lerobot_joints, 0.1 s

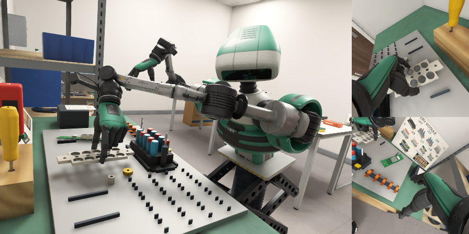R joints 130 88 -68 129 -85 96 -140, 421 -308 185, 0 0 -100, 100 0 0, 96, tips 15 -12 123, 21 106 124, 4 106 125, -13 107 122, -28 104 102. L joints 119 -16 -102 27 73 -110 131, 676 17 54, 20 0 -98, 3 -100 0, 44, tips 15 -7 125, 15 -87 126, 6 -44 65, -10 -41 58, -22 -41 53. Torso joints 117. Base. Camera 821 587 313, -54 -81 -24, -84 52 13
{"right_j1.pos": 129.7, "right_j2.pos": 88.3, "right_j3.pos": -67.7, "right_j4.pos": 128.5, "right_j5.pos": -85.5, "right_j6.pos": 96.0, "right_j7.pos": -139.5, "right_grip.pos": 100, "right_thumb_x.pos": 15.0, "right_thumb_y.pos": -12.0, "right_thumb_z.pos": 123.1, "right_index_x.pos": 21.1, "right_index_y.pos": 105.6, "right_index_z.pos": 124.2, "right_middle_x.pos": 4.0, "right_middle_y.pos": 106.3, "right_middle_z.pos": 125.3, "right_ring_x.pos": -12.5, "right_ring_y.pos": 106.7, "right_ring_z.pos": 121.6, "right_little_x.pos": -28.1, "right_little_y.pos": 104.4, "right_little_z.pos": 102.2, "left_j1.pos": 119.1, "left_j2.pos": -16.1, "left_j3.pos": -101.6, "left_j4.pos": 27.1, "left_j5.pos": 72.8, "left_j6.pos": -110.1, "left_j7.pos": 131.0, "left_grip.pos": 45, "left_thumb_x.pos": 14.9, "left_thumb_y.pos": -6.7, "left_thumb_z.pos": 124.8, "left_index_x.pos": 15.0, "left_index_y.pos": -86.6, "left_index_z.pos": 125.8, "left_middle_x.pos": 6.3, "left_middle_y.pos": -44.1, "left_middle_z.pos": 65.3, "left_ring_x.pos": -10.0, "left_ring_y.pos": -41.2, "left_ring_z.pos": 58.5, "left_little_x.pos": -21.7, "left_little_y.pos": -40.7, "left_little_z.pos": 53.1, "t1.pos": 117.4, "forward.pos": 0.0, "left.pos": 0.0, "turn_left.pos": 0.0}

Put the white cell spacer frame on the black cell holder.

{"right_j1.pos": 129.6, "right_j2.pos": 88.3, "right_j3.pos": -67.8, "right_j4.pos": 128.5, "right_j5.pos": -85.5, "right_j6.pos": 95.9, "right_j7.pos": -139.5, "right_grip.pos": 100, "right_thumb_x.pos": 14.9, "right_thumb_y.pos": -12.0, "right_thumb_z.pos": 123.1, "right_index_x.pos": 21.1, "right_index_y.pos": 105.6, "right_index_z.pos": 124.3, "right_middle_x.pos": 3.9, "right_middle_y.pos": 106.3, "right_middle_z.pos": 125.3, "right_ring_x.pos": -12.6, "right_ring_y.pos": 106.7, "right_ring_z.pos": 121.6, "right_little_x.pos": -28.2, "right_little_y.pos": 104.3, "right_little_z.pos": 102.2, "left_j1.pos": 121.7, "left_j2.pos": -18.4, "left_j3.pos": -100.5, "left_j4.pos": 22.1, "left_j5.pos": 72.0, "left_j6.pos": -111.5, "left_j7.pos": 126.4, "left_grip.pos": 30, "left_thumb_x.pos": 15.9, "left_thumb_y.pos": -22.6, "left_thumb_z.pos": 124.0, "left_index_x.pos": 16.2, "left_index_y.pos": -72.1, "left_index_z.pos": 124.8, "left_middle_x.pos": 6.3, "left_middle_y.pos": -44.6, "left_middle_z.pos": 63.2, "left_ring_x.pos": -10.0, "left_ring_y.pos": -41.9, "left_ring_z.pos": 56.4, "left_little_x.pos": -21.6, "left_little_y.pos": -41.5, "left_little_z.pos": 51.5, "t1.pos": 117.6, "forward.pos": 0.0, "left.pos": 0.0, "turn_left.pos": 0.0}
